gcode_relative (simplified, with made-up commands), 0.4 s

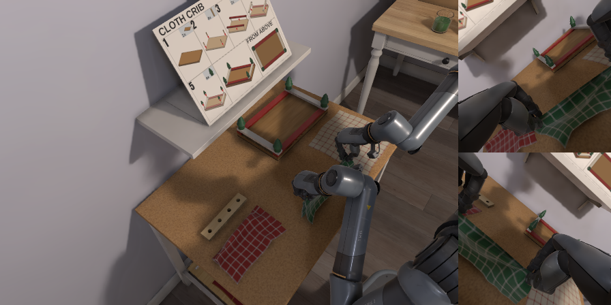R 484 -28 134, 0 0 -100, 98 19 0, 0, tips 17 30 123, 23 47 124, 6 45 124, -14 43 56. L 456 172 135, -1 -1 -100, -99 -12 1, 0, tips 16 -36 124, 24 -52 125, 6 -51 125, -14 -43 56. Base. Camera 106 648 1058, 54 -33 -77, -61 -79 -9

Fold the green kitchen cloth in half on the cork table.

T1 G91 G1 X17.6 Y2.7 Z-16.6 A0.0 B0.0 C0.0 S0.4
T2 G91 G1 X17.9 Y2.7 Z-16.8
